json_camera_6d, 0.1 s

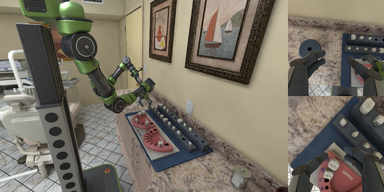R 16 87 1205, 17 83 53, 94 3 -35, 40, tips 0 -29 145, 12 28 146, -12 28 147. L -27 -118 1273, 45 74 50, 36 36 -86, 52, tips 0 35 145, 12 -34 147, -12 -34 147. Base. Camera 634, 1 -93 -37
{"right": {"position": [0.016, 0.087, 1.205], "rotation": [0.308, -0.561, 0.768, 0.935, 0.031, -0.352], "gripper": 0.040, "thumb": [0.000, -0.029, 0.145], "index": [0.012, 0.028, 0.146], "middle": [-0.012, 0.028, 0.147]}, "left": {"position": [-0.027, -0.118, 1.273], "rotation": [0.814, -0.571, 0.104, 0.362, 0.360, -0.860], "gripper": 0.052, "thumb": [0.000, 0.035, 0.145], "index": [0.012, -0.034, 0.147], "middle": [-0.012, -0.034, 0.147]}, "base": [0.000, 0.000, 0.000]}

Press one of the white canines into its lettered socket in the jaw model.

{"right": {"position": [0.040, 0.076, 1.229], "rotation": [0.104, -0.610, 0.786, 0.983, -0.058, -0.175], "gripper": 0.040, "thumb": [0.000, -0.029, 0.145], "index": [0.012, 0.028, 0.146], "middle": [-0.012, 0.028, 0.147]}, "left": {"position": [-0.027, -0.118, 1.273], "rotation": [0.815, -0.571, 0.105, 0.362, 0.359, -0.860], "gripper": 0.052, "thumb": [0.000, 0.036, 0.145], "index": [0.012, -0.034, 0.146], "middle": [-0.012, -0.034, 0.146]}, "base": [0.000, 0.000, 0.000]}
